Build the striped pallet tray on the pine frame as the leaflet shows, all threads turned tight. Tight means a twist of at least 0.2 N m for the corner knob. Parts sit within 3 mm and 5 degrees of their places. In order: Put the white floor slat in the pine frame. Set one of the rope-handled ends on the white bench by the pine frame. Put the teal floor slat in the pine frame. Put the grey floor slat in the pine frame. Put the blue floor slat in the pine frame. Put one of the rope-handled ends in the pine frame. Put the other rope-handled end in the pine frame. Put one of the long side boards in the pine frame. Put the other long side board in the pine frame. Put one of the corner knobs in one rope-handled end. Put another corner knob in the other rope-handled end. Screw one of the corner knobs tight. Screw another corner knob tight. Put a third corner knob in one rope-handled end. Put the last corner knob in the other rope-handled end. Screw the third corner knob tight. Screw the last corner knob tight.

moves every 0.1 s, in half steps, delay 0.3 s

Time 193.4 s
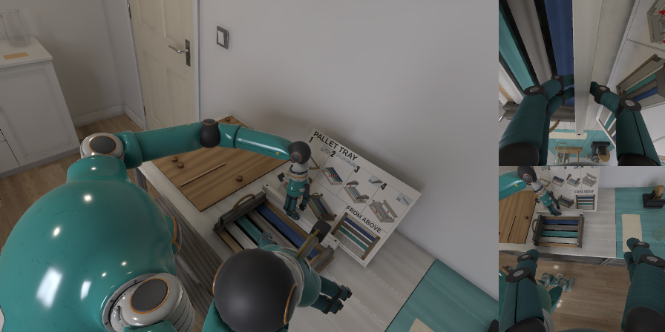C540 R531605314541573554576506435126t500425646i512574647m488574647e490612229 L563692417517597481575500566014t500516645i512485647m488485647e482642452

hold
hold
hold
hold
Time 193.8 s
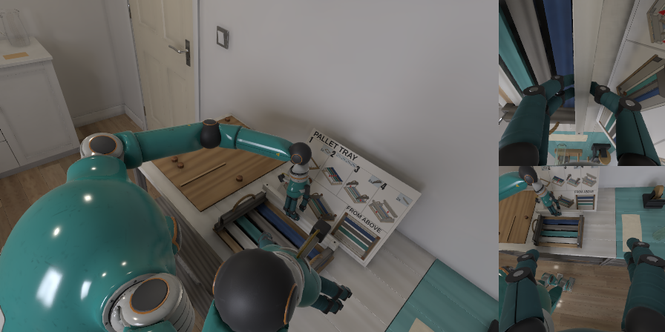C540 R531605314541573554576506435126t500425646i512574647m488574647e490612229 L563693417516597482575499566014t500516645i512485646m488485647e483642451

L500496500
L500492500
L500488500
L500488500500500497500
L500490500
L501496499
L501502499
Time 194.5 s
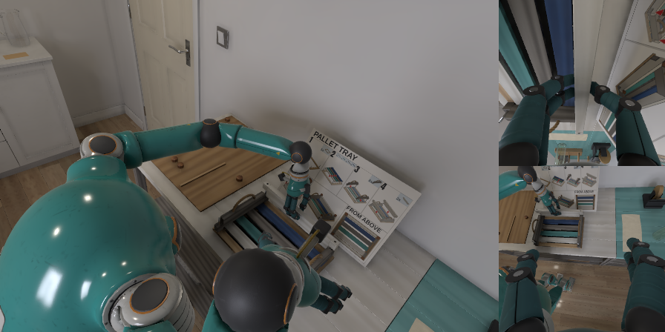C540 R531605314541573554576506435126t500425646i512574647m488574647e490612229 L563691417516597483575499566014t500516645i512485646m488485647e483641451

L500504500
L497502503
L496500501
L499502499503498500500
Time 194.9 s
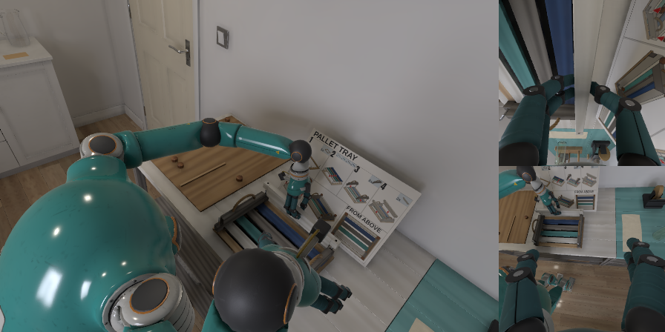C540 R531605314541573554576506435126t500425646i512574647m488574647e490612229 L563690417518597482575498566014t500516645i512485646m488485647e482641451

L500502497
L501500496500500500500
L500502500
L500504503
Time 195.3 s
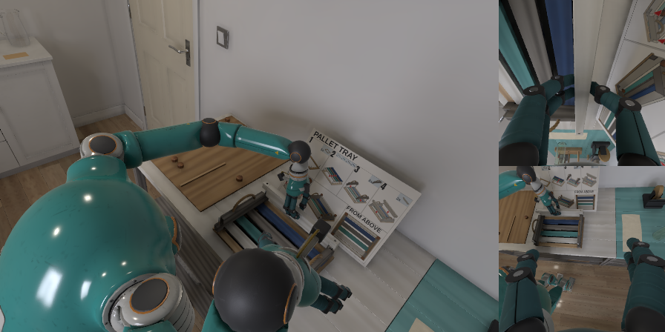C540 R531605314541573554576506435126t500425646i512574647m488574647e490612229 L563691417518597483575498567014t500516645i512485646m488485647e482641452

L500504503499500499500
L501502501
L500500500499500499500
L499500499
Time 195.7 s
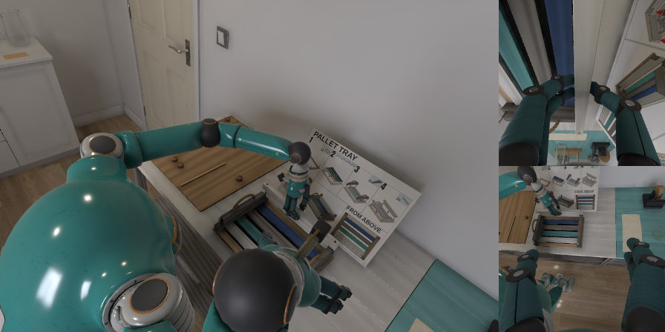C540 R531605314541573554576506435126t500425646i512574647m488574647e490612229 L563692417518597483575498567014t500516645i512485646m488485647e482642452

L499502499499500499500
L500502500
hold
hold
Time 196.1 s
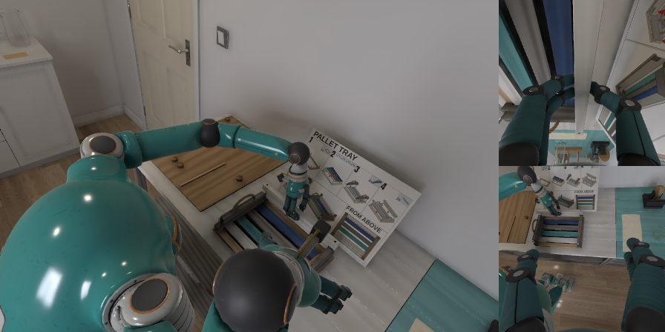C540 R531605314541573554576506435126t500425646i512574647m488574647e490612229 L563692417518597482575498567014t500516645i512485646m488485647e482642452

L500500500
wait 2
L500502500
L500514500
L500524500
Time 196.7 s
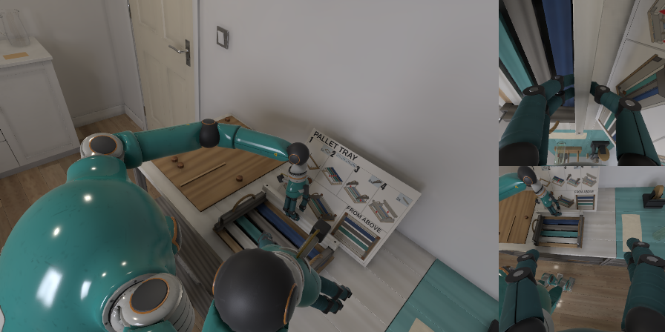C540 R531605314541573554576506435126t500425646i512574647m488574647e490612229 L563693417519597482575498567014t500516645i512485646m488485647e482643452

L499518501
hold
L500498500499500499500
hold
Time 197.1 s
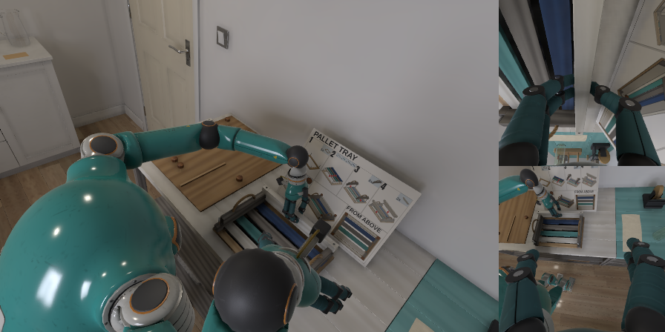C540 R531605314541573554576506435126t500425646i512574647m488574647e490612229 L563696417519597482575498567014t500516645i512485646m488485647e481644452

hold
hold
hold
L500508500
L500516500
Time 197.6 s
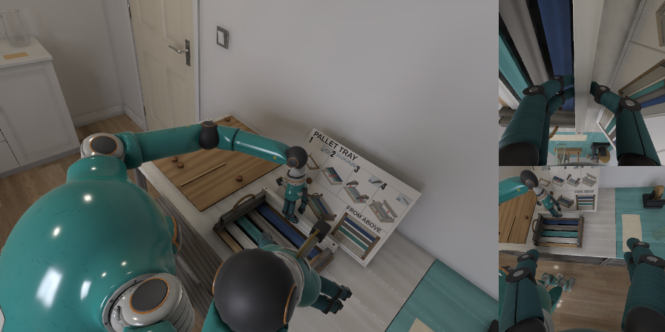C540 R531605314541573554576506435126t500425646i512574647m488574647e490612229 L563697417519596481575498566014t500516645i512485646m488485647e481645453

L500518500i500518493
L500514500
L499508499
hold
L500500500
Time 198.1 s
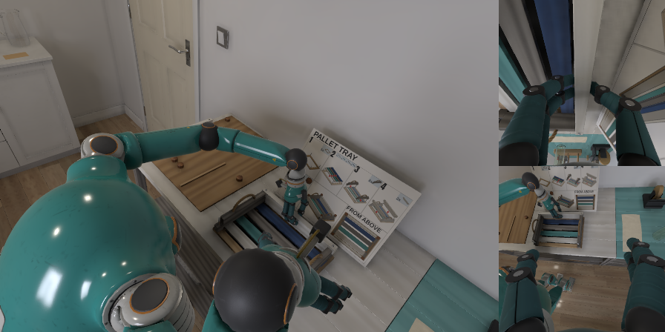C540 R531605314541573554576506435126t500425646i512574647m488574647e490612229 L563699417519596481575498567014t500516645i512485646m488485647e481646453

hold
hold
Lt500488496i500509497m500510497
Lt500499500i500501500m500501500
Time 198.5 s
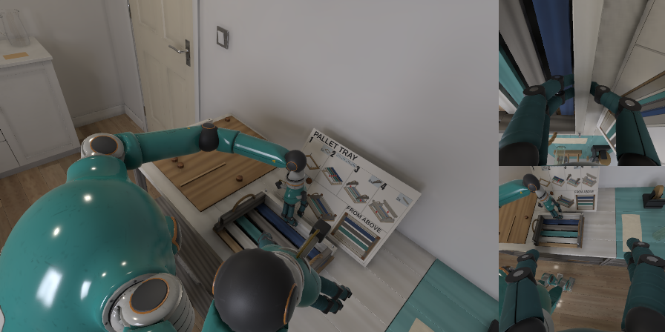C540 R531605314541573554576506435126t500425646i512574647m488574647e490612229 L563700417519596481575498567014t500516645i512485646m488485647e481647452

Lt500502500i500499500m500499500
L500502500t500503500i500497500m500497500
Lt500503499i500496499m500496499
Lt500507500i500492500m500491500
Lt500506500m500493500
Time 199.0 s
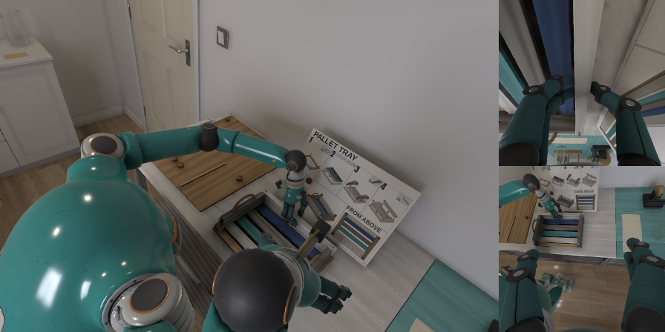C540 R531605314541573554576506435126t500425646i512574647m488574647e490612229 L563700417519596481575498567017t500518646i512484647m488484647e481647452

hold
Li500498500
hold
hold
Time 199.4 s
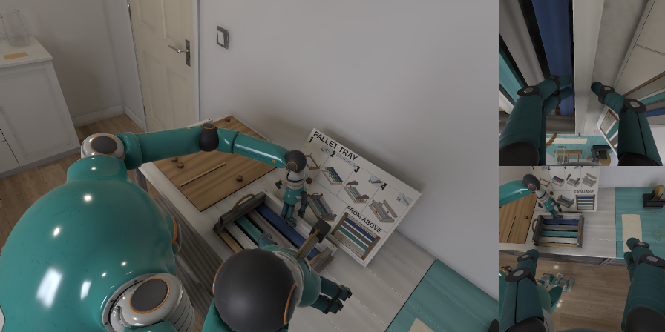C540 R531605314541573554576506435126t500425646i512574647m488574647e490612229 L563701417519596481575498567029t500524646i512478646m488477647e481647453

hold
L497490503
L494472506
L493452507
L494436506
L497430503
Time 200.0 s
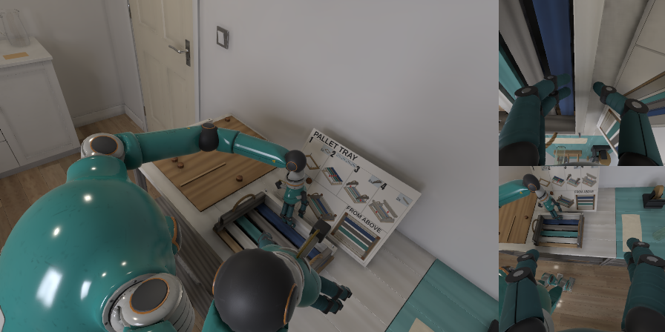C540 R531605314541573554576506435126t500425646i512574647m488574647e490612229 L563700417519596481575498566033t500526646i512476646m488476647e481647453

L499436501
L500448500
L501460501
L501474501
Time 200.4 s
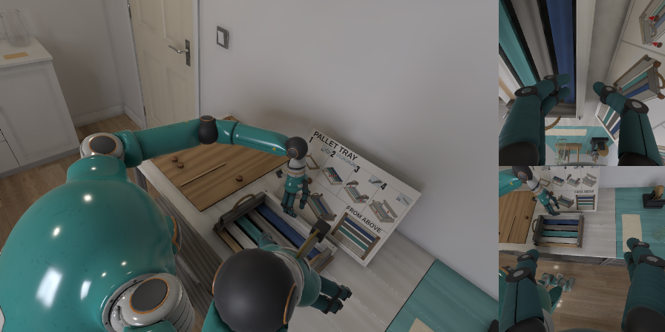C540 R531605314541573554576506435126t500425646i512574647m488574647e490612229 L562687418520596481575498567033t500526646i512476646m488476647e480640455

hold
hold
hold
hold
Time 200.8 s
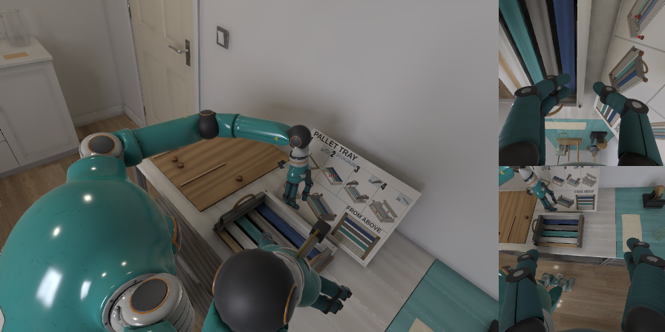C540 R531605314541573554576506435126t500425646i512574647m488574647e490612229 L562678418519596481575498567033t500526646i512476646m488476647e481635454

B499501501
B494504506
B486511515
L494498500500500500500 B477519525
B469525532
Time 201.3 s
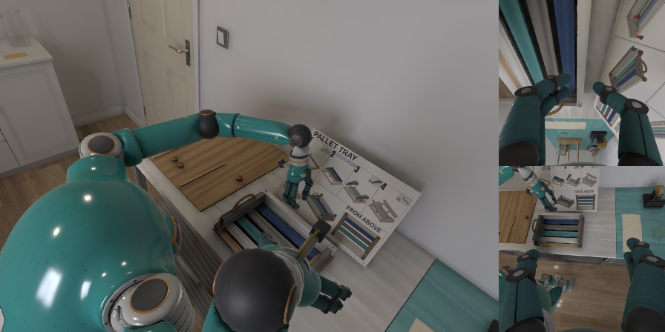C540 R531605314541573555576506435126t500425646i512574647m488574647e490612230 L561678419519596481574498567033t500526646i512476646m488476647e480635454

B464528537
B463529538
B466527536
B471522530
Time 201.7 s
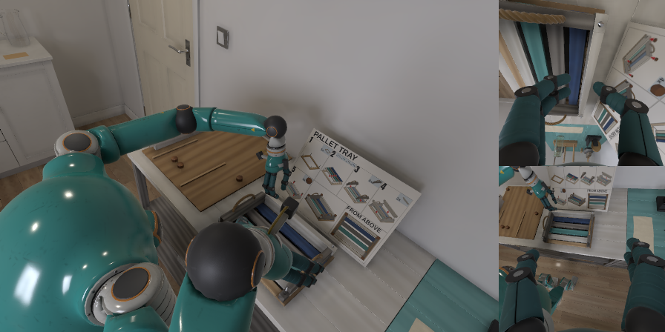C540 R519605324536573558581506442126t500425646i512574647m488574647e486612235 L541678431520596483569498573033t500526646i512476646m488476647e461635459

B479516522
B489509512
hold
hold
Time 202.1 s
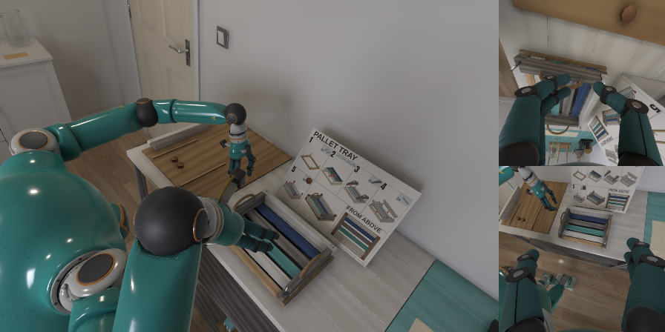C540 R502605335530573561586506450126t500425646i512574647m488574647e479612244 L513678444523596485561498579033t500526646i512476646m488476647e430635463

hold
hold
hold
hold
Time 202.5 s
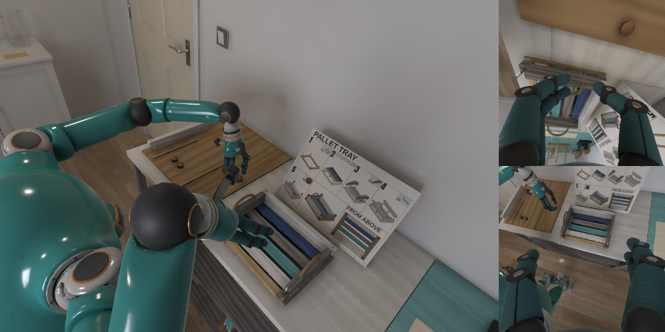C540 R502605336529573561587506451126t500425646i512574647m488574647e478612246 L511678445522596485560498580033t500526646i512476646m488476647e424635464

hold
L493492510504494499500
L480482522509488494500
L469476534513482490500
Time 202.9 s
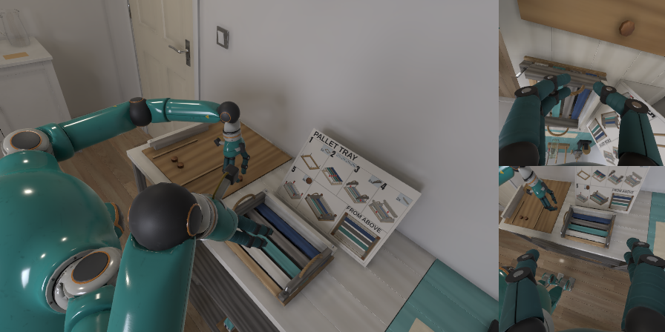C540 R501605336529573561587506451126t500425646i512574647m488574647e478612246 L510678445522596485560498580033t500526646i512476646m488476647e424635464

L461476541516478487500
L456478549517474486500
L451484556516472487500
L449490559514470489500
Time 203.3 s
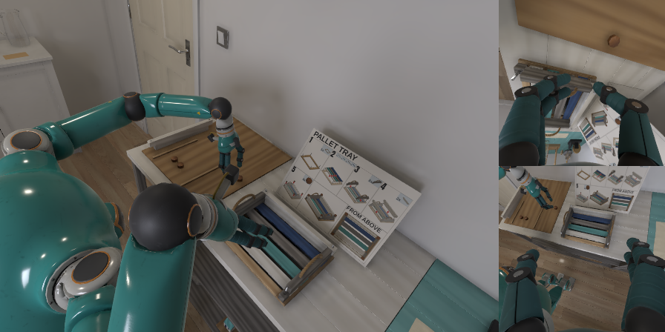C540 R501605336529573562587506451126t500425646i512574647m488574647e478612246 L506674451529596495551489585033t500526646i512476646m488476647e418633469

L444494563511468489500
L440498570506468492500
L437502576501466493500
L436506577499466496500
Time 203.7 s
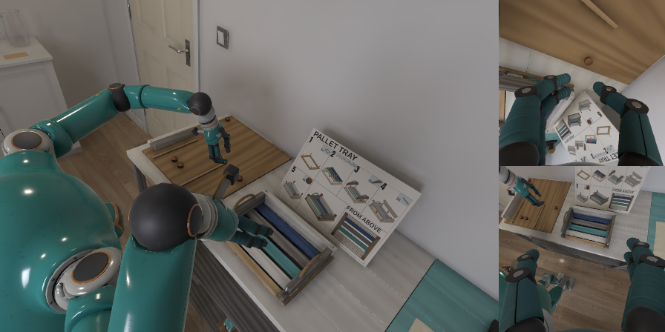C540 R501605336529573562587506451126t500425646i512574647m488574647e478612246 L495670464537592514529474592033t500526646i512476646m488476647e404631477

L436510577497466497500
L436512577497466497500
L436514577494466497500
L434516579494466497500
